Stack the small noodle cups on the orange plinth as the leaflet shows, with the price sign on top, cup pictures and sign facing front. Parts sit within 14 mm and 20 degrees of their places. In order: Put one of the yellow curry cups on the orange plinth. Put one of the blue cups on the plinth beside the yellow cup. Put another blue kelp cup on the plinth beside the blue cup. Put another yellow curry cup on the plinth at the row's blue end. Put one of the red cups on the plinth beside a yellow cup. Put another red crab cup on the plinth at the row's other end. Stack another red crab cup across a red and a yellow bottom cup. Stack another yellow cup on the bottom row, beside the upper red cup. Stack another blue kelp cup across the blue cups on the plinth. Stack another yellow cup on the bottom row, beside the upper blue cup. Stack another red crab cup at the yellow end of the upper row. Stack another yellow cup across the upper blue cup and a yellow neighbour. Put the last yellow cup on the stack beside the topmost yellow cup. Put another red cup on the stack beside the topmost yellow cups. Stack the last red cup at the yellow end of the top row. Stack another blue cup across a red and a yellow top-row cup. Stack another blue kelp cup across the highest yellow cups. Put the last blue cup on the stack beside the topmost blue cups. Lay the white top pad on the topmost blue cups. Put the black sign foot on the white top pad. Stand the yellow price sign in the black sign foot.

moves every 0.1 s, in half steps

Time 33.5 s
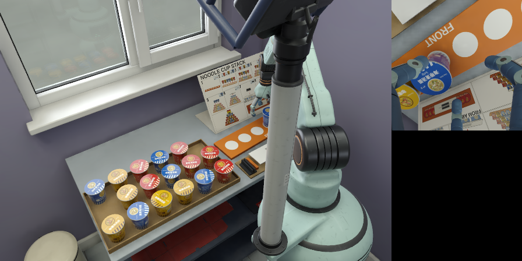C540 R564726544499600500411499545091t500447647i546526646m453527647e567603481

R392498438500496503500
R389498438501496504500
R388498436501494504500
R389500435500494506500
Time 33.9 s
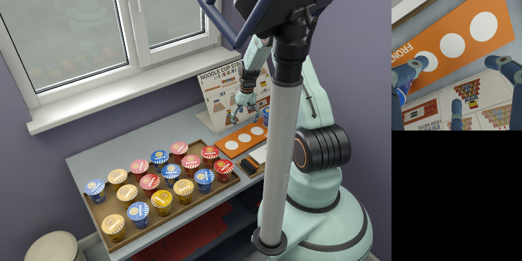C540 R540725530497600501409497541091t500447647i546526646m453527647e554596474

R388500436500496506500
R389500438500496506500
R388498436500494506500
R388500436501494504500
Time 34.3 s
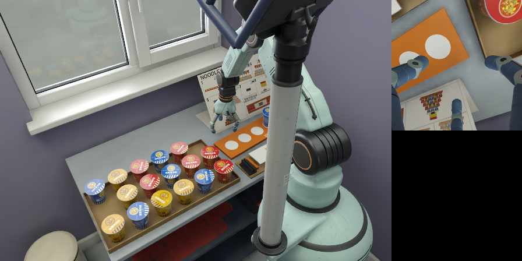C540 R515725516494600502408494538091t500447647i546526646m453527647e541593467

R388500436502494506500
R389498438501494507500
R391498439501494507500
R391500439501494507500
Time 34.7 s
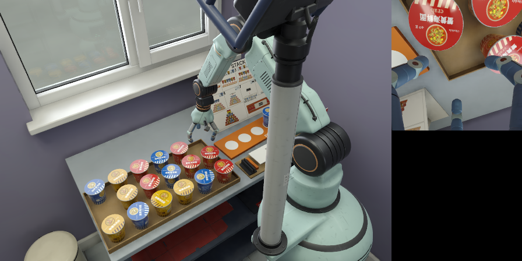C540 R491725502490599503406490534091t500447647i546526646m453527647e528592459

R388500436500494506500
R388498436500492506500
R388500436502492506500
R388500436502494506500
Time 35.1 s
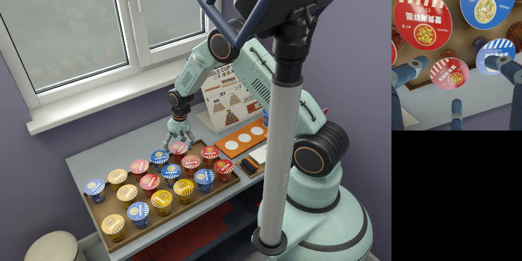C540 R466725487487599504405486528091t500447647i546526646m453527647e516595451

R389498438501496507500
R388500436501494507500
R388500436502494506500
R389500438501494504500
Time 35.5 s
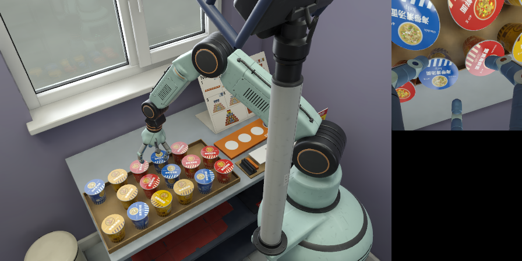C540 R441725473483598505405482525091t500447647i546526646m453527647e505601442

R389500438501494504500
R388500436502496506500
R388498436502496506500
R388498436501496504500
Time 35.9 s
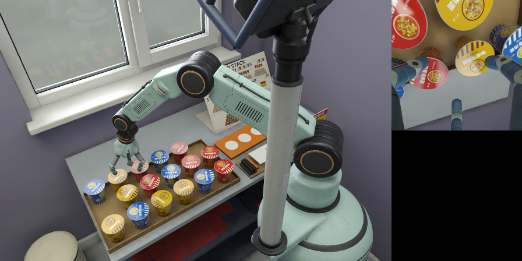C540 R416725459481598505404480521091t500447647i546526646m453527647e494611433

R393500439501496504500
R400502444501496504500
R418500455501498504500
R438500466
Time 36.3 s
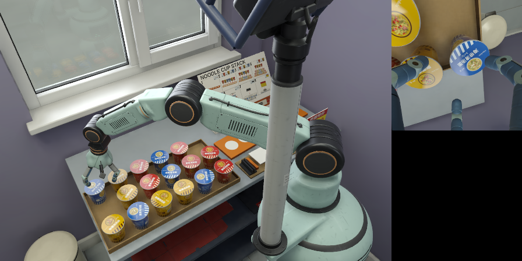C540 R395725447479598506404478518091t500447647i546526646m453527647e485628424

R463500479
R485500492500498503500
hold
hold
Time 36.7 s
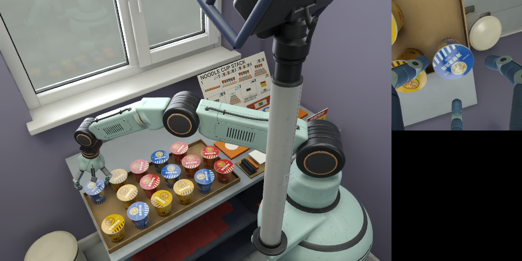C540 R390725444478597506404477518091t500447647i546526646m453527647e483634423

hold
R497526503
R495552504
R497560503
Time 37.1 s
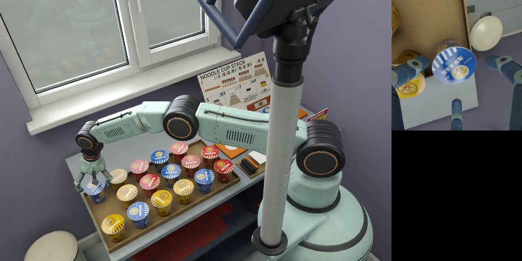C540 R389730445478597505404477518091t500447647i546526646m453527647e483639423

R497552500
R500540500
R500530500
R500516500
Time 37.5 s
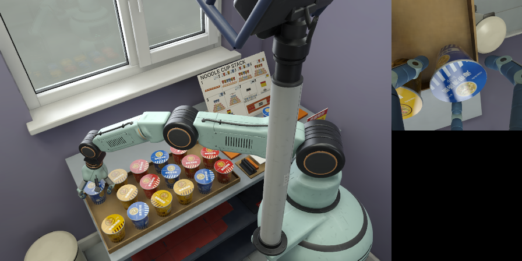C540 R389740445478597505404477518091t500447647i546526646m453527647e482647423

hold
hold
hold
Rt500505500i495498500m504497500
hold
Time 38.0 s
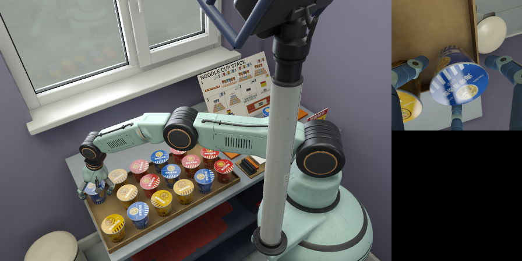C540 R389740445477597505404477518090t500447647i546526646m454527647e482648423

Ri495498500m504497500
Rt500505500i496497500m504498500
Rt500505500i496497500m504498500
Rt500505500i496497500m504498500
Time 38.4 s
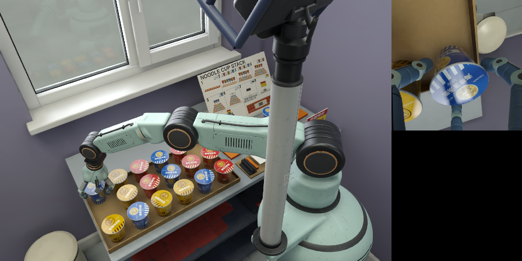C540 R389740445477597505404477518077t500454647i540523646m459524647e482648423

Rt500505500i496498500m504498500
Rt500505500i496498500m504498500
Rt500501500i499500500m501500500
Rt500504499i494497499m506497499
Rt500508498i489493498m511494498
Rt500511498i486492497m514492497
R498496501
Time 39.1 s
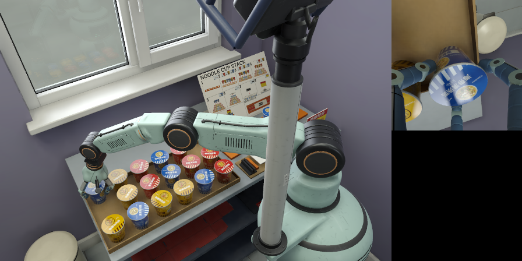C540 R389740445477597505404477518070t500458646i538522646m462522646e482648423

R498472501
R500446500
R502424499
R503418500
